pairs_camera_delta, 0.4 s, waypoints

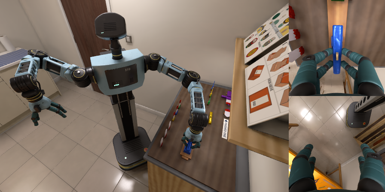R -495 112 699, 4 75 66, 93 -27 25, 112, tips 19 -66 131, 19 66 131, -19 66 131, -19 -66 131. L 271 280 782, 3 76 65, 88 29 -37, 17, tips 19 17 130, 19 -16 130, -19 -16 130, -19 17 130. Base. Camera 1725, -3 -75 -66

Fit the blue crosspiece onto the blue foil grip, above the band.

R: position x=+0 y=+0 z=+0 rotation rx=-0.1 ry=+0.0 rz=+0.0 thumb thumb_x=+0 thumb_y=+0 thumb_z=+0 index index_x=+0 index_y=+0 index_z=+0 middle middle_x=+0 middle_y=+0 middle_z=+0 ring ring_x=+0 ring_y=+0 ring_z=+0 | L: position x=-1 y=-38 z=-27 rotation rx=-0.1 ry=+0.0 rz=+0.0 grip=+31 thumb thumb_x=+0 thumb_y=+16 thumb_z=+0 index index_x=+0 index_y=-17 index_z=+0 middle middle_x=+0 middle_y=-17 middle_z=+0 ring ring_x=+0 ring_y=+16 ring_z=+0 | base forward=+0 left=+0 turn_left=+0.0
